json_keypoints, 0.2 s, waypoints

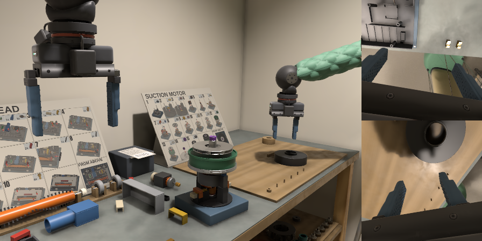R 606 -402 945, 0 1 -100, -70 -72 0, 57. L 456 406 1107, 0 0 -100, 0 -100 0, 110. Base. Camera -29 580 1204, 77 -61 -18, -62 -79 1
{"right": {"points": [606.7, -403.2, 1065.2, 633.3, -374.7, 945.2, 579.3, -430.2, 945.1]}, "left": {"points": [456.5, 406.1, 1227.0, 456.3, 341.2, 1107.0, 456.3, 471.2, 1107.1]}, "base": [0.0, 0.0, 0.000]}

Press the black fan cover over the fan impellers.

{"right": {"points": [614.4, -452.0, 1050.9, 641.2, -423.9, 930.9, 587.2, -479.3, 930.8]}, "left": {"points": [456.6, 406.0, 1226.9, 456.3, 341.1, 1106.8, 456.3, 471.1, 1107.0]}, "base": [0.0, -0.1, 0.000]}
